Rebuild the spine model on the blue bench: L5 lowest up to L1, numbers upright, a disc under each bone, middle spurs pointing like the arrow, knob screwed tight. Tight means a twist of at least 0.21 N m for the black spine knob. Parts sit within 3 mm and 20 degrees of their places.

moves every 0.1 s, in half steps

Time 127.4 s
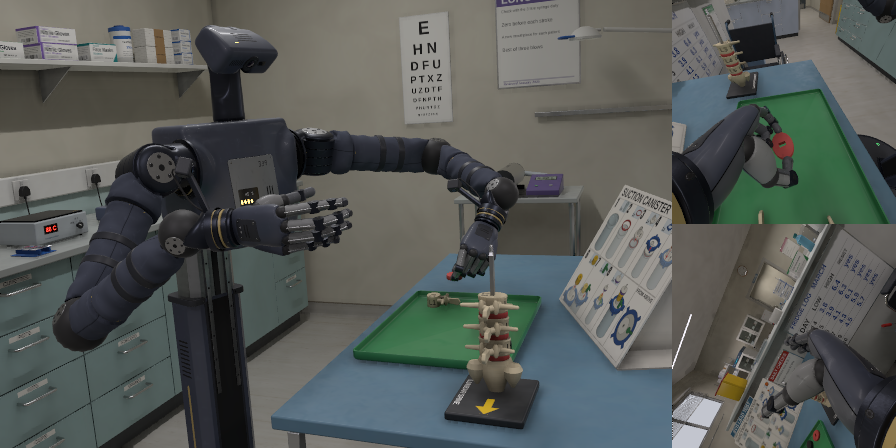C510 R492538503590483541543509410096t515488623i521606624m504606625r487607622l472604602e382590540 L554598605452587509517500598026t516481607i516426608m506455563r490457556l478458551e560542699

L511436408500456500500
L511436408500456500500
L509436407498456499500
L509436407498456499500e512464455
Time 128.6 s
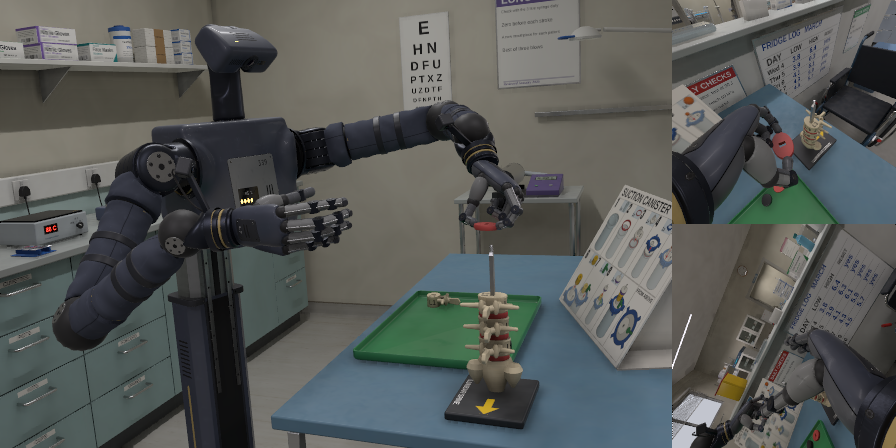C510 R492538503590483541543509410096t515488623i521606624m504606625r487607622l472604602e382590540 L560562543465587466429499570026t516481607i516426608m506455563r490457556l478458551e562518661

L509488401501456498500
L508492405501458498500e462480395
L507494411500460500500e456484399
L504496432500470500500
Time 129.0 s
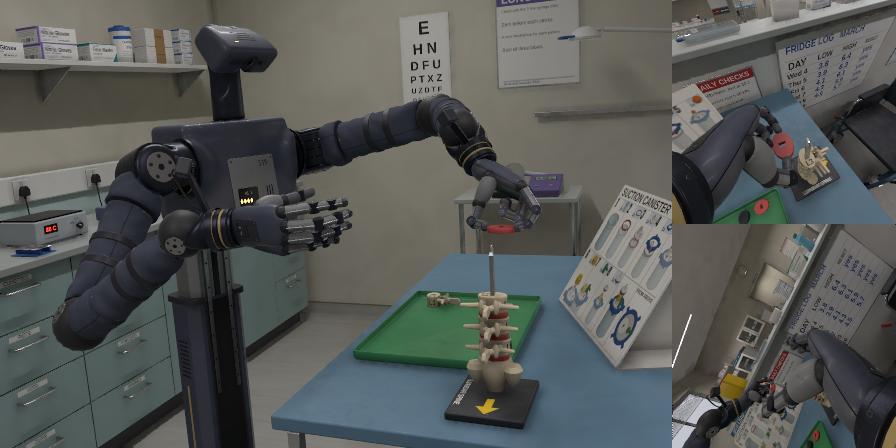C510 R492538503590483541543509410096t515488623i521606624m504606625r487607622l472604602e382590540 L562560525475587458413499550026t516481607i516426608m506455563r490457556l478458551e555514639

L503498455500480500500
L505500480500488500500
hold
hold
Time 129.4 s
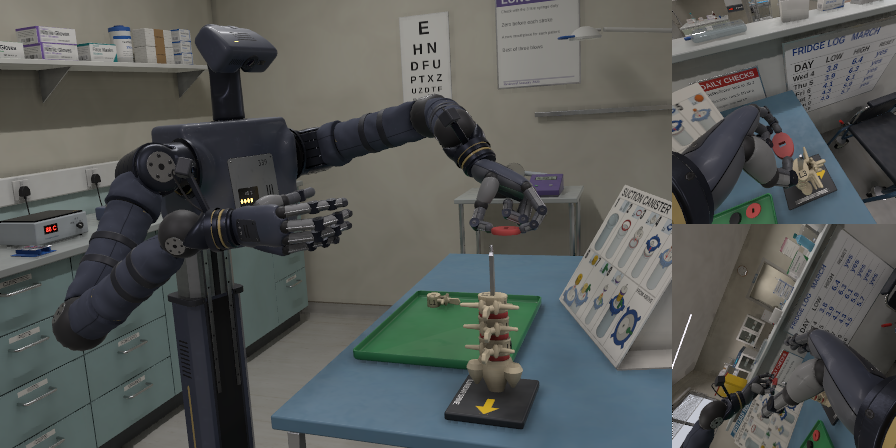C510 R493538503590483541543509410096t515488623i521606624m504606625r487607622l472604602e382590540 L563559519479587456409499541026t516481607i516426608m506455563r490457556l478458551e551514632

hold
hold
hold
L500502500
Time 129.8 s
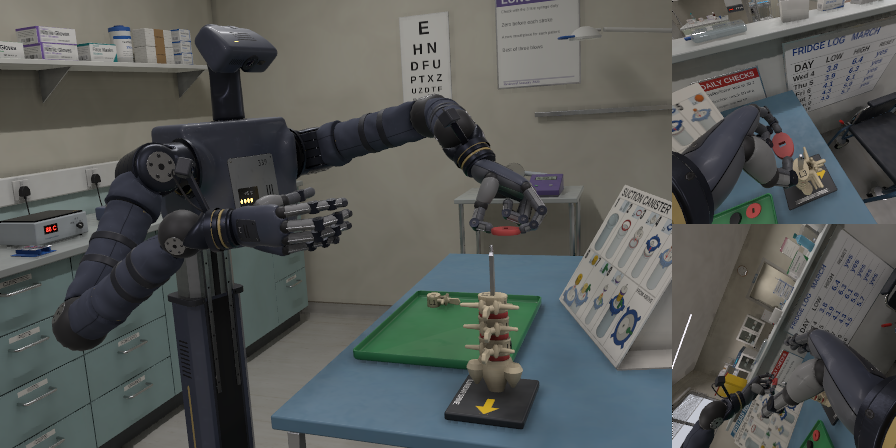C510 R492538503590483541543509410096t515488623i521606624m504606625r487607622l472604602e382590540 L563559519480587456409499541026t516481607i516426608m506455563r490457556l478458551e551514632

hold
hold
L500500500
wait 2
L489500495
L478502490501502498500
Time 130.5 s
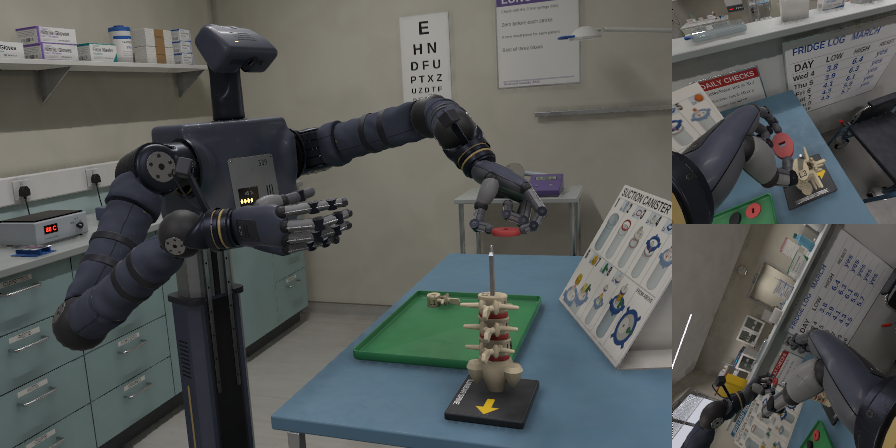C510 R492538503590483541543509410096t515488623i521606624m504606625r487607622l472604602e382590540 L563560519479587456409499541026t516481607i516426608m506455563r490457556l478458551e550514631

L470504484
L468508483498502499500
L479510488
L493510497
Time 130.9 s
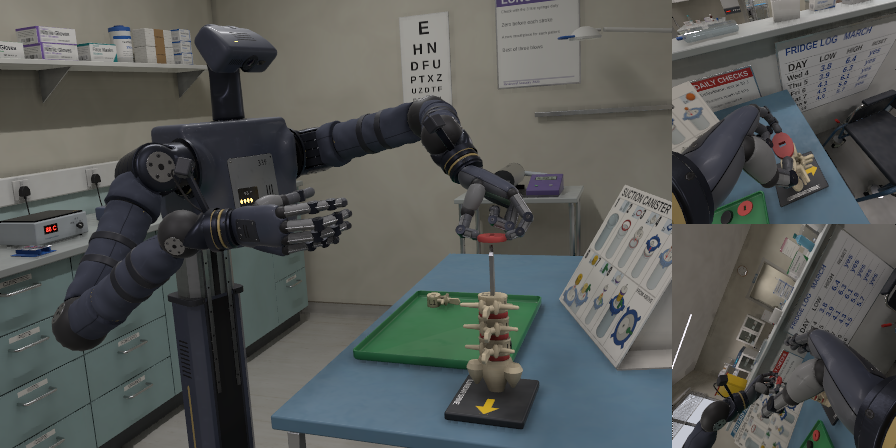C510 R492538503590483541543509410096t515488623i521606624m504606625r487607622l472604602e382590540 L556561515480587456409500542026t516481607i516426608m506455563r490457556l478458551e549515628

hold
hold
hold
hold
hold
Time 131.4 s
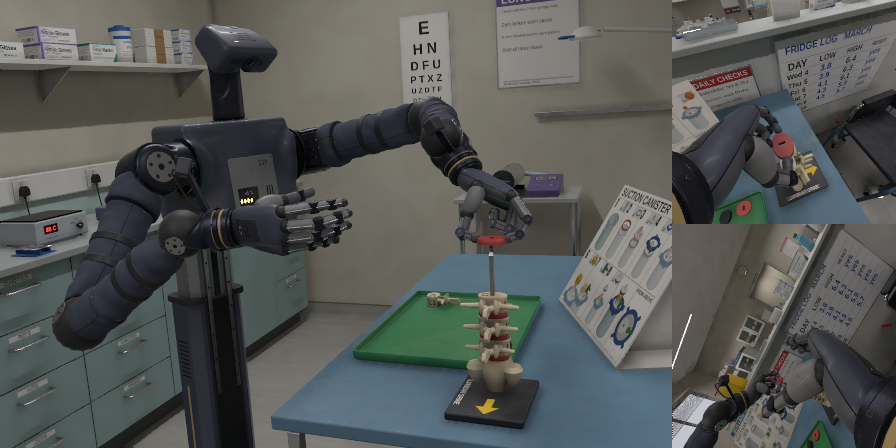C510 R492538503590483541543509410096t515488623i521606624m504606625r487607622l472604602e382590540 L556562515480587456409500542026t516481607i516426608m506455563r490457556l478458551e549515628

hold
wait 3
L498504499
L498508499
L499508502
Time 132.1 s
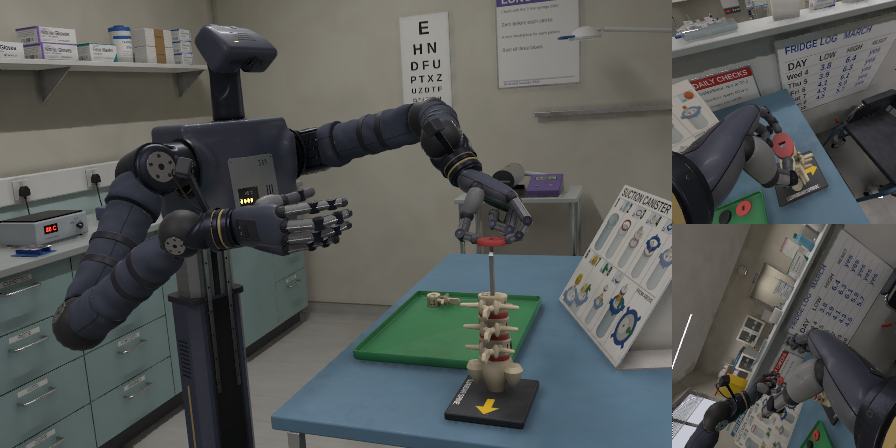C510 R492538503590483541543509410096t515488623i521606624m504606625r487607622l472604602e382590540 L556563515480587456409500542026t516481607i516426608m506455563r490457556l478458551e549515628

L499508502
L500510500
L500508500
hold
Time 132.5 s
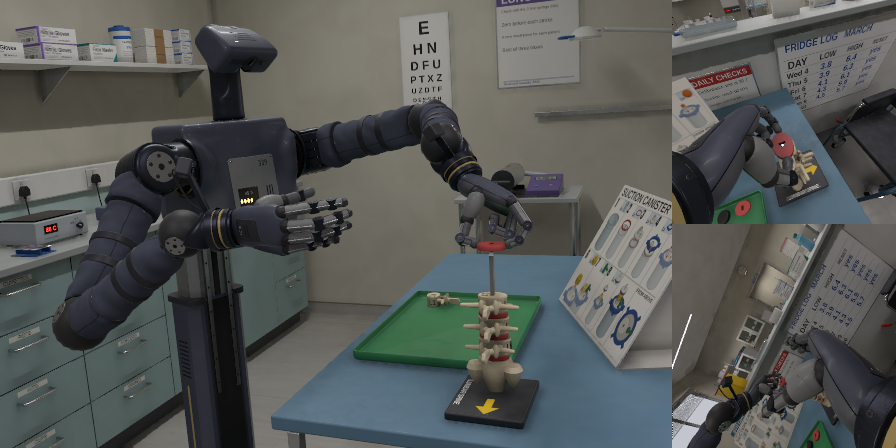C510 R492538503590483541543509410096t515488623i521606624m504606625r487607622l472604602e382590540 L556565515480587456409500542026t516481607i516426608m506455563r490457556l478458551e549516628

hold
hold
L500504500
L500510500
L500526500e499504497
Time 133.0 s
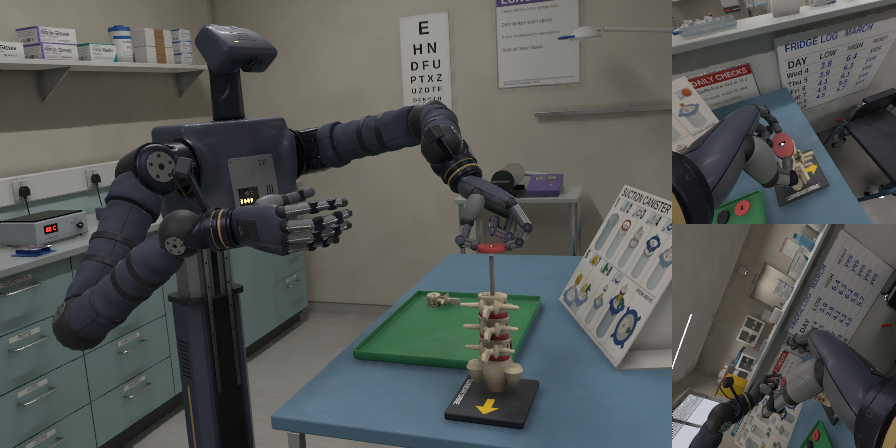C510 R492538503590483541543509410096t515488623i521606624m504606625r487607622l472604602e382590540 L556566515480587456409500542026t516481607i516426608m506455563r490457556l478458551e549517628

L499542502
L502558501
L502566501
L500558500
